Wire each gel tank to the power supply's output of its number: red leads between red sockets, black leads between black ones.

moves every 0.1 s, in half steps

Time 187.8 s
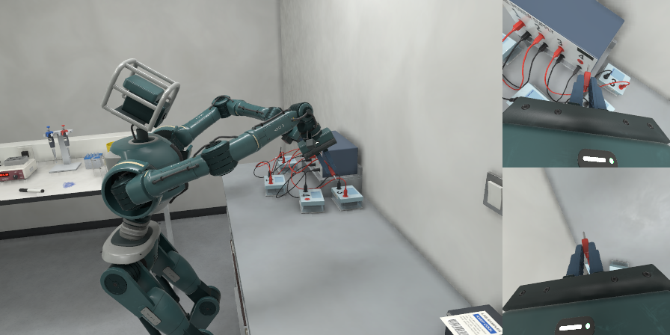C521 R555623562544590503410544495011e470593521 L544635667560571538553500415011e457593697

B495517527
B497508514
hold
hold
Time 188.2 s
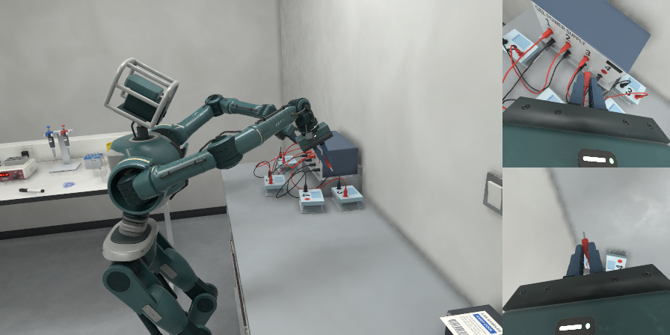C521 R555623575544590505411544490011e472593530 L539634680558571541558500418011e450593706

hold
hold
hold
hold
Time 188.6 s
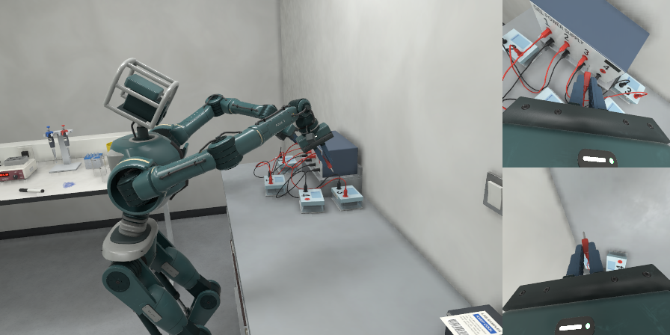C521 R555623574544590505411544491011e472593529 L539634679558571541557500418011e450593705

hold
hold
L503466496500514500500
L506446491500528500500
L507500485500538500500
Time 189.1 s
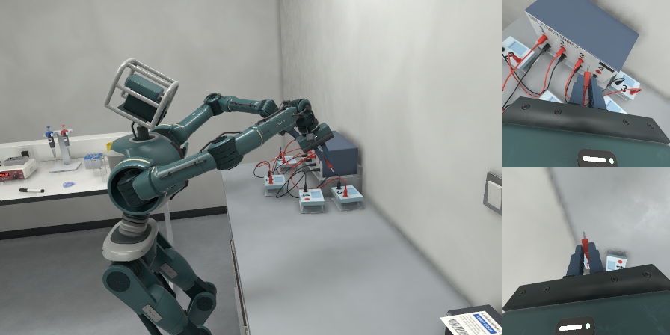C521 R555623574544590505411544490011e472593529 L540628678562571535549501413011e448592707

L514572482500544500500
L527608489498546500500
L534608494498542500500e496546520
L536584501500526498500e510530502
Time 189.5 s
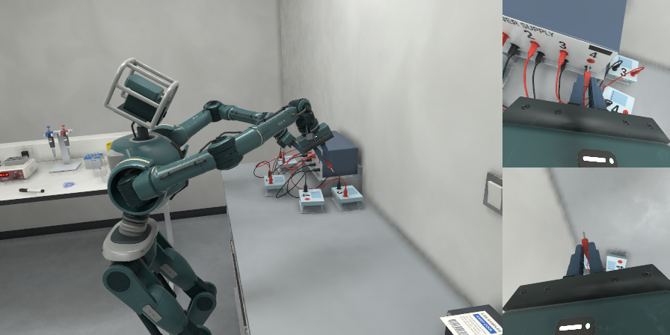C521 R555623575544590505411544490011e472593529 L545648676569571512518500402011e446602712

L536556503
L522530502
hold
L500500500
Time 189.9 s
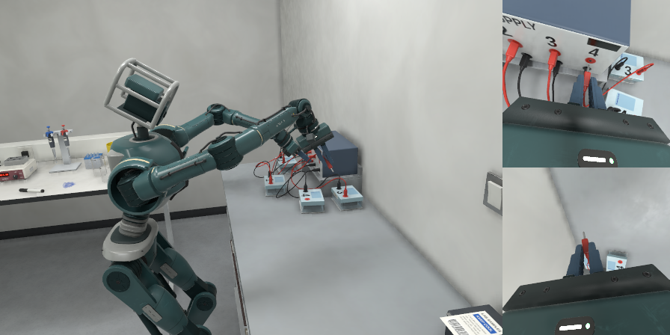C521 R555623574544590505411544491011e472593529 L550656676570571510514500401011e449604711

hold
hold
hold
hold
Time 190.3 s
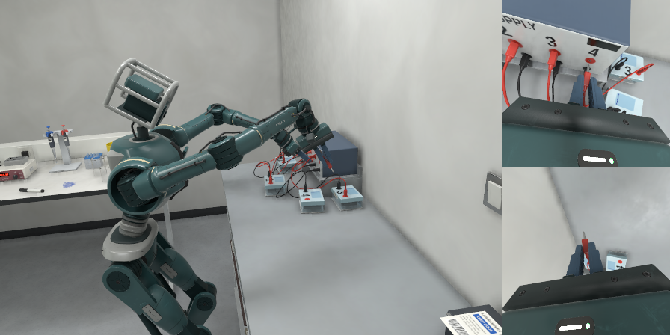C521 R555623574544590505411544490011e472593529 L550656676570571510514500401011e449604711

hold
hold
L504500499
L510500500
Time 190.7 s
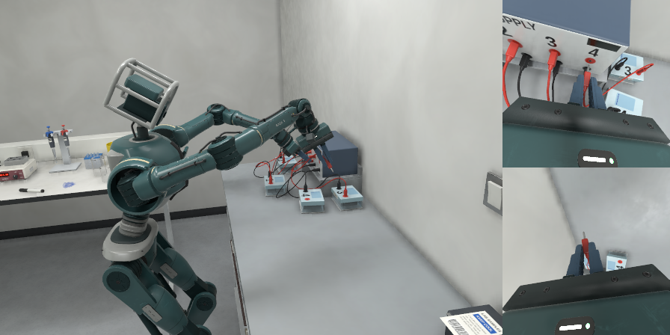C521 R555623575544590505411544490011e472593529 L550656676570571510514500401011e449604711

L512500500
L510500500
L508502500
L506502499
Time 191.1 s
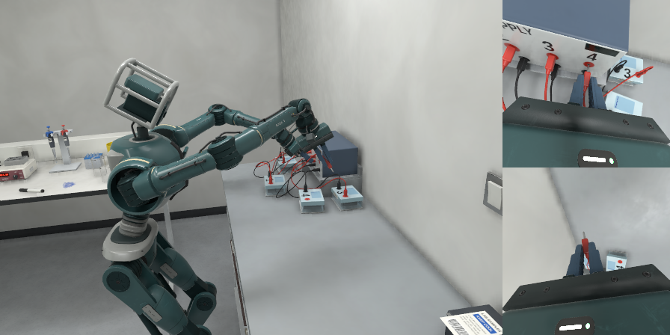C521 R555623574544590505411544490011e472593529 L553656676570571510514500401011e451605709

L506504501
L504506501
L506506501
L506504501
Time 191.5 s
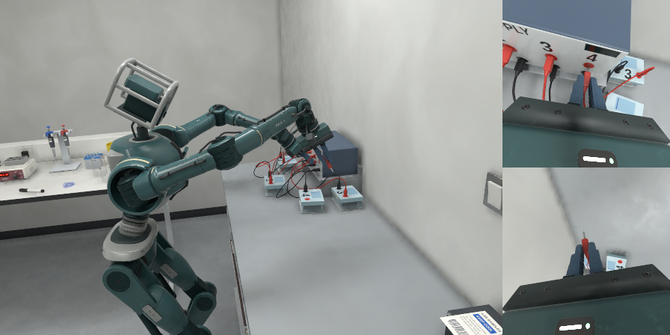C521 R555623575544590505411544490011e472593529 L554657676570571510514500401011e452605709

L504500501
L508500501
L512498502
L512498502
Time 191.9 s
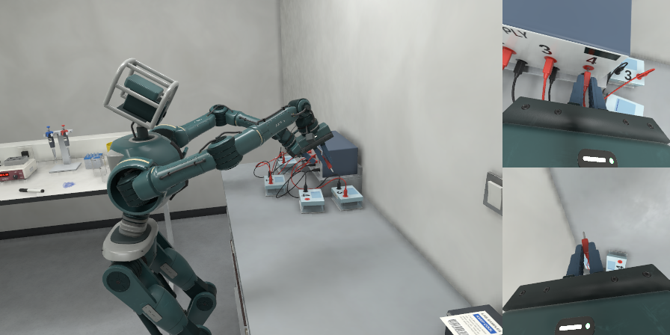C521 R555623574544590505411544491011e472593529 L555657676570571510514500401011e452605708

L514498503
L516498503
L518496503501500496500
L520496504
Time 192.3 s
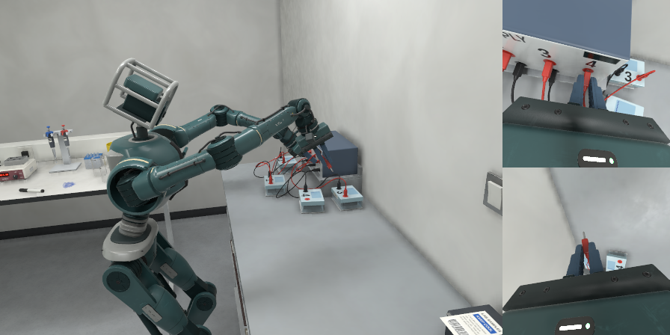C521 R555622574544590505411544490011e472593529 L556657676569572510514500401011e454605707

L522496504
L522494504501500494500
L526494505
L529494506
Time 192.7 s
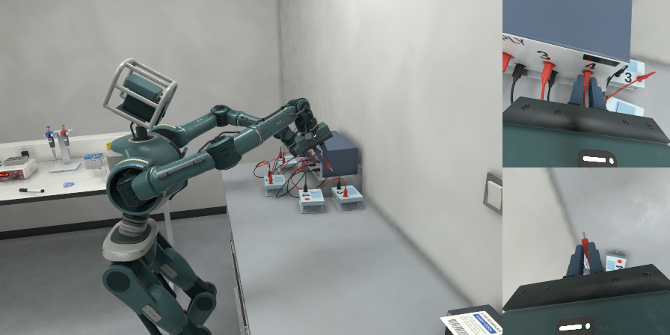C521 R554622574544589505411545490011e472593529 L557657676569572510514500401011e454605706

L504504501500500500500
hold
hold
hold
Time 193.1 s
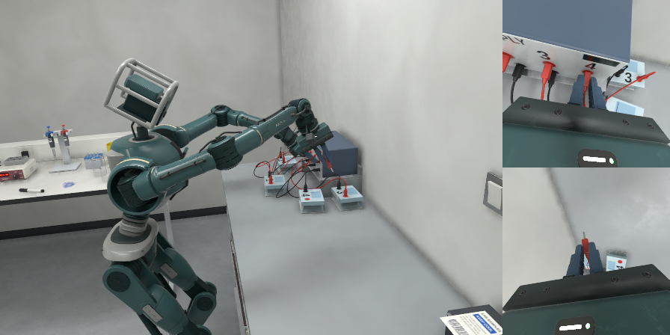C521 R555623574544590505411544491011e472593529 L557657676569572510514500401011e454605707

hold
hold
L502504500
L500504500
hold
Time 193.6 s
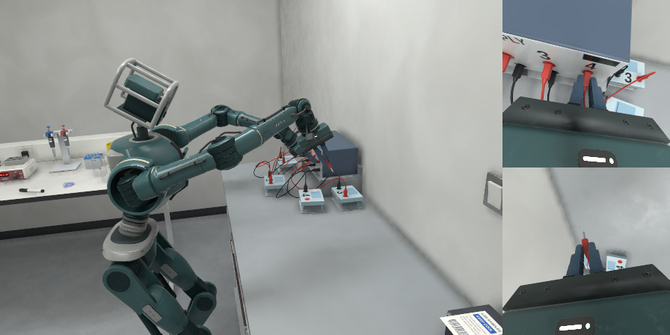C521 R555623574544590505411544491011e472593529 L557657676569572510514500401011e454606707

hold
L500504498500500502514
hold
hold
hold
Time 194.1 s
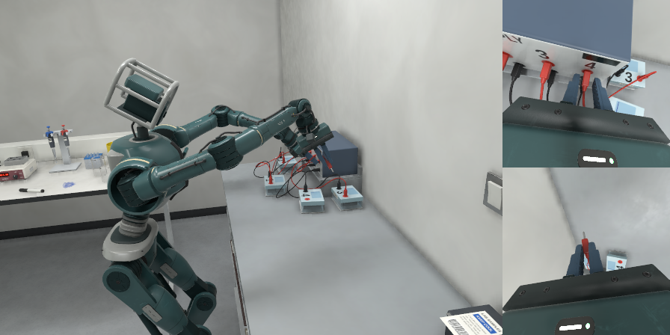C521 R555623574544590505411544491011e472593529 L557657676568572510514500401025e454606706

R494500519506504501500 L488486500
R485504556517510505500 L470466496500496500500
R475506591527516507500 L458438498500484500500
R468508616535522509500 L453414501500468500500
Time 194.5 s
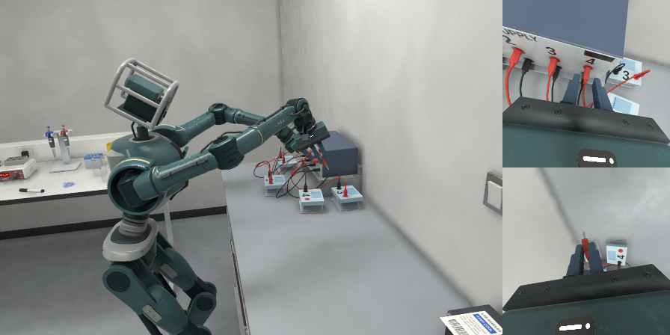C521 R552623586542590513409542502011e473594533 L551650676568572514519500402025e451602709

R464510626539524509500e504508542 L450414507500460500500e487454495
R466512628539524509500e502508541 L445434512500464500500e482460499
R469526622541524510500e506524532 L453462512500474500505
R471550613541524512500e510536522 L476484508
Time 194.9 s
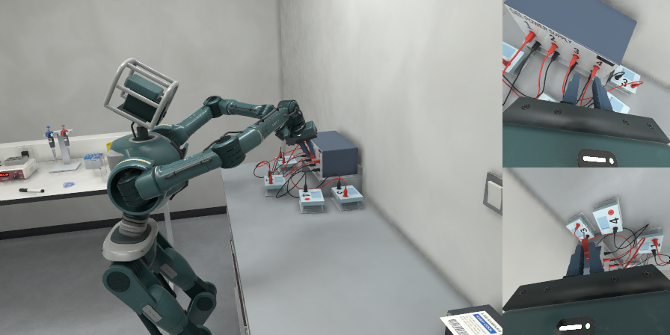C521 R545627614540586532410530530011e474598542 L540635678563571530543500410025e447595709

R480576584541524510500
R489602549541524510500
R496616520541524510500
R500620508539524509500e509576455
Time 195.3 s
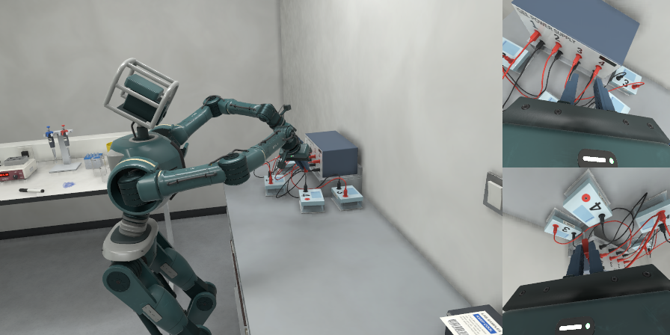C521 R542648627541576550416511553011e477612538 L539635678563572531544500410030e447594709

R501606504529518508500
R500584500513508505500 L500500500
R500552498
R500522500
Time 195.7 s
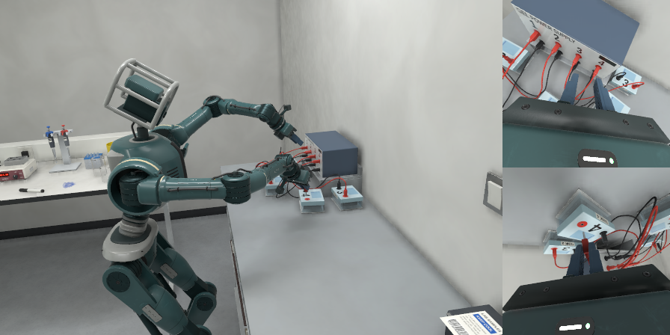C521 R542667627543571556420500560011e478623534 L539635678562572531544500410030e447595709

R500504500
hold
hold
hold
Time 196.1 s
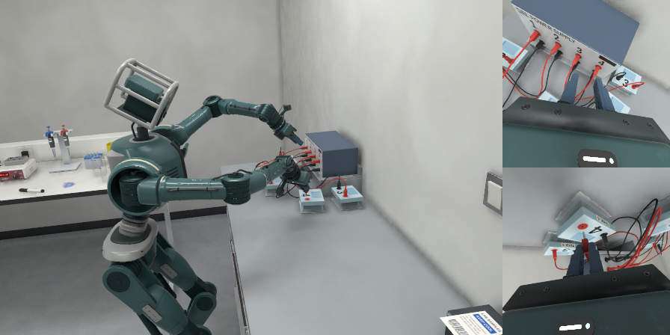C521 R542668627543571556420500560011e478624534 L539635678563572531544500410030e447595709

hold
R500498498 L500500498
hold
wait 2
R500502502
